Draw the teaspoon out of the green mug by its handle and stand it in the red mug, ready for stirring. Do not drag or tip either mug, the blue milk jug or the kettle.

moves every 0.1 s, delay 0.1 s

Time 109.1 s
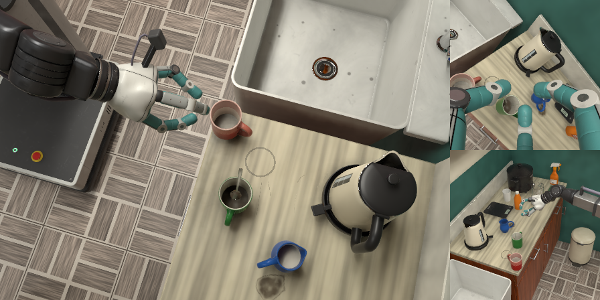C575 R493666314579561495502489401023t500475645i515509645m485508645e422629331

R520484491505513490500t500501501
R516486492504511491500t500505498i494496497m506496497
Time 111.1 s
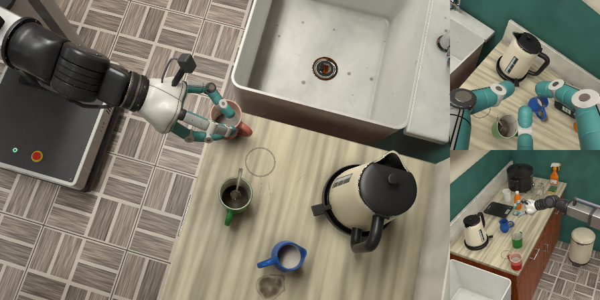C575 R503675309585549481479500402029t500477647i519511646m481511646e428644334

R500524500e500522500
R500525500e500522500
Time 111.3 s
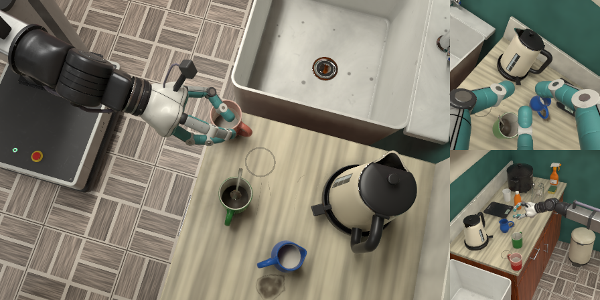C575 R503680309585549481479500402029t500477647i519511646m481511646e428649334

R500525500e500522500
R500524500e500522500
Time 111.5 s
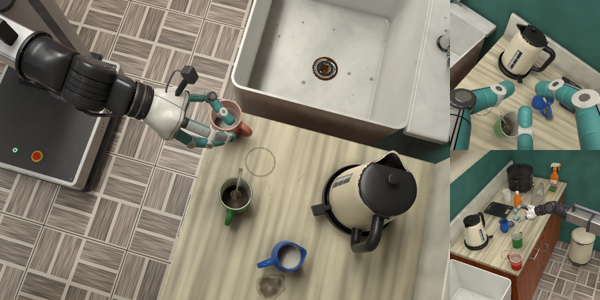C575 R503685309585549481479500402029t500477647i519511646m481511646e429654334

R500524500e500522500
R499524500e500522500
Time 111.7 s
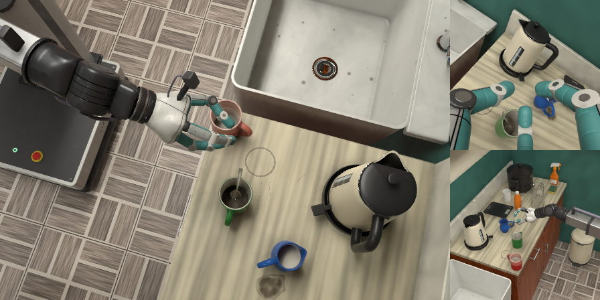C575 R503690309585549481479500402029t500477647i519511646m481511646e429659334

R499525500e500522500
R500525500e500522500
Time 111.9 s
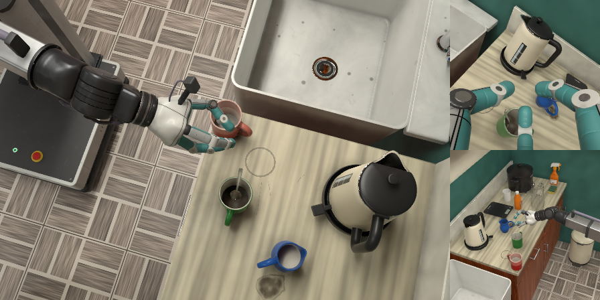C575 R503695309585549481479500402029t500477647i519511646m481511646e428664334

R500525500e501522500
R500524500e500522500
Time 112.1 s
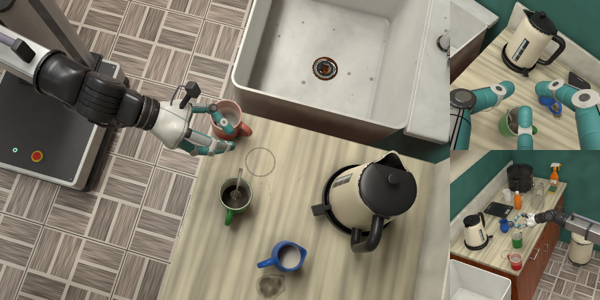C575 R503700309585549481479500402029t500477647i519511646m481511646e428669334

R500524500e500522500
R500524500e500522500
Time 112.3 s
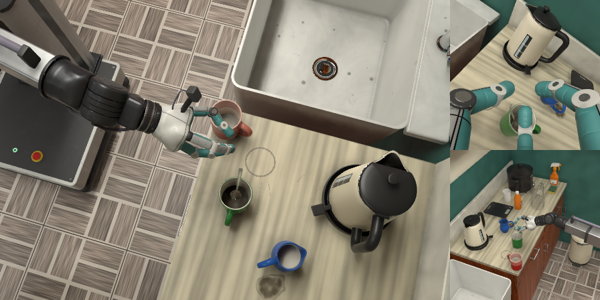C575 R503705309585549481479500402029t500477647i519511646m481511646e429674334

R500524500e500522500
R499524500e500522500
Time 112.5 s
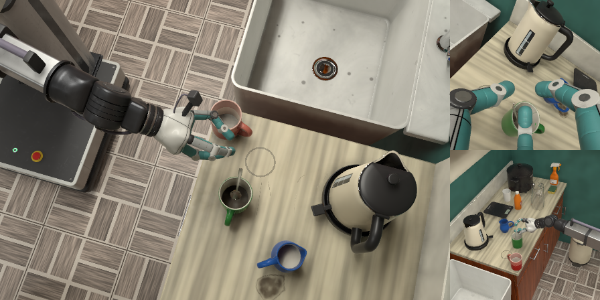C575 R503710309585549481479500402029t500477647i519511646m481511646e429679334

R499525500e500522500
R500524500e500522500
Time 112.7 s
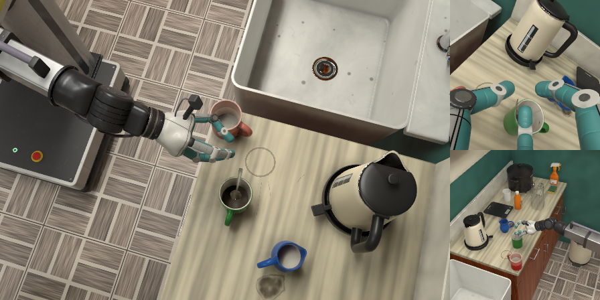C575 R503715309585549481479500402029t500477647i519511646m481511646e428684334

R500524500e501522500
R500524500e500522500
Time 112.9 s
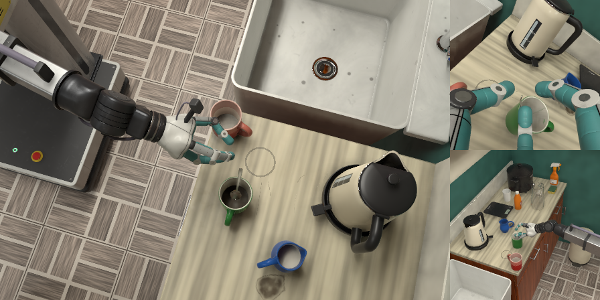C575 R503720309585549481479500402029t500477647i519511646m481511646e428689334

R500524500e500522500
R500524500e500522500
